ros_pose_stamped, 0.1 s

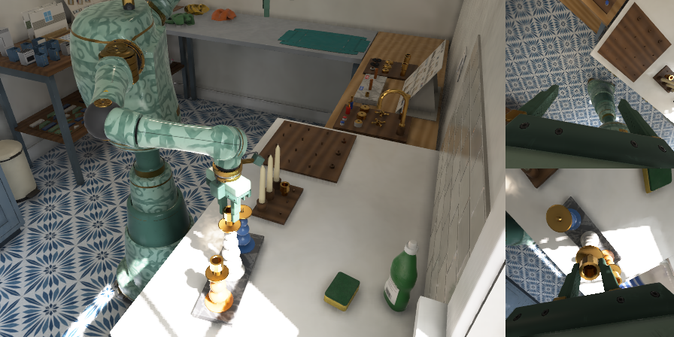R 352 -616 241, 0 0 -100, 70 -72 0, 33. L 482 307 493, 1 0 -100, 0 -100 0, 110. Base. Camera 391 -1401 945, 2 81 -59, 100 -2 1
right_pose: {position: {x: 0.3524, y: -0.6158, z: 0.2414}, orientation: {x: -0.926, y: -0.377, z: -0.001, w: 0.000}}
right_gripper: {position: 0.0326}
left_pose: {position: {x: 0.4821, y: 0.3072, z: 0.4929}, orientation: {x: 1.000, y: 0.002, z: 0.007, w: 0.002}}
left_gripper: {position: 0.1100}
base: {forward: 0.0000, left: 0.0000, turn_left: 0.000}

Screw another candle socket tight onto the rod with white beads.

right_pose: {position: {x: 0.3531, y: -0.6160, z: 0.2411}, orientation: {x: -0.989, y: -0.150, z: -0.001, w: 0.000}}
right_gripper: {position: 0.0246}
left_pose: {position: {x: 0.4824, y: 0.3071, z: 0.4928}, orientation: {x: 1.000, y: 0.002, z: 0.007, w: 0.002}}
base: {forward: -0.0001, left: -0.0001, turn_left: 0.000}
